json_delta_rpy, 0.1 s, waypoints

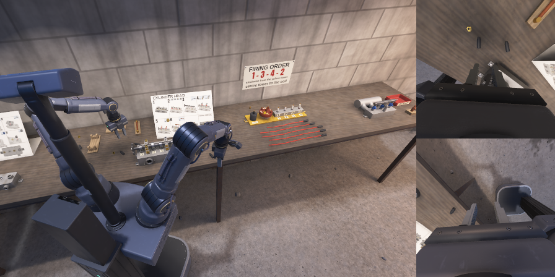R 382 -387 186, 0 0 -100, -100 -1 0, 40. L 441 256 166, 0 0 -100, 89 -45 0, 30. Base. Camera -348 -550 1037, 70 22 -68, 28 -96 -2

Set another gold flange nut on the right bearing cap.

{"right": {"position": {"x": -0.3, "y": 0.1, "z": 0.0}, "rotation": {"roll": 0.1, "pitch": 0.1, "yaw": -0.5}}, "left": {"position": {"x": -7.8, "y": 27.2, "z": -9.8}, "rotation": {"roll": -0.1, "pitch": 0.3, "yaw": 9.1}}, "base": {"forward": 0.0, "left": 0.1, "turn_left": 0.0}}
